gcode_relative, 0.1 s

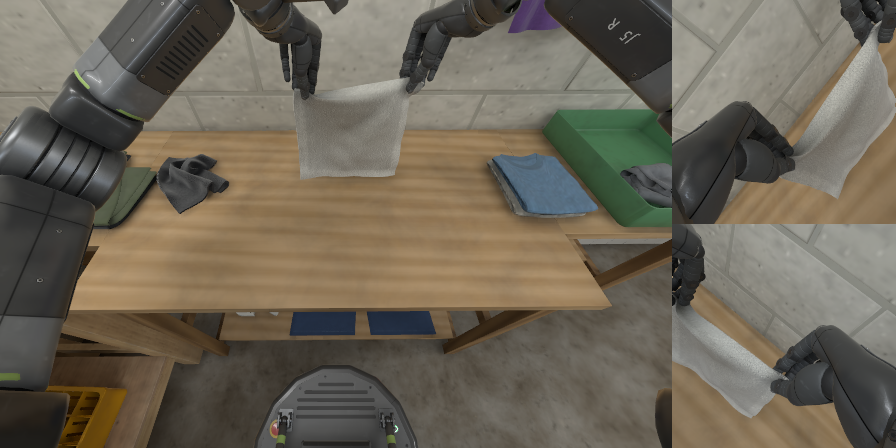R 629 -137 1054, 2 23 -97, 95 28 9, 1, tips 16 38 126, 23 54 127, 3 53 127, -13 47 122, -27 49 110. L 624 51 1044, 8 0 -100, -94 34 -8, 1, tips 12 -37 125, 17 -54 126, 2 -52 126, -13 -47 121, -28 -49 109. Base. Head 0 46. Camera 145 -1 1271, 59 0 -81, 0 -100 0

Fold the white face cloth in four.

T1 G91 G1 X-2.6 Y-6.3 Z-5.9 A-0.3 B-0.3 C-0.4 S0.0
T2 G91 G1 X-3.8 Y-6.5 Z-7.2 A0.0 B0.0 C0.0 S0.0
